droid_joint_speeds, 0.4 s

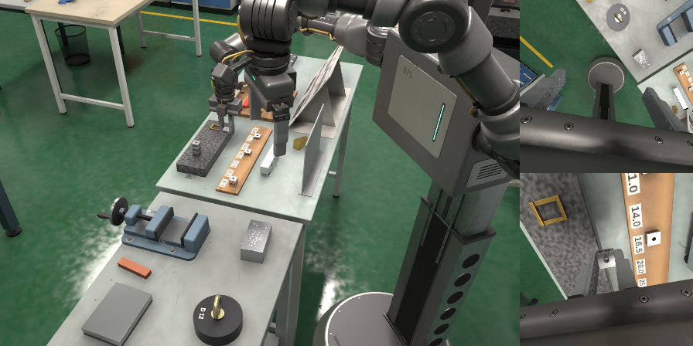R joints 86 71 -115 78 -61 4 -133, 429 -620 951, 0 0 -100, -79 62 0, 23. L joints 142 -8 -145 56 -84 75 129, 566 126 1443, 0 0 -100, 0 -100 0, 110. Torso joints 885. Base. Camera 824 780 1914, -27 -73 -63, -94 35 1

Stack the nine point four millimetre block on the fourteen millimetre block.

[0.08, -0.58, 0.06, -0.62, -0.22, 0.23, -0.01, 0.99, 0.01, 0.01, 0.03, 0.01, -0.02, -0.02, 0.00, 0.00, 0.000, 0.000, 0.000, 0.000]
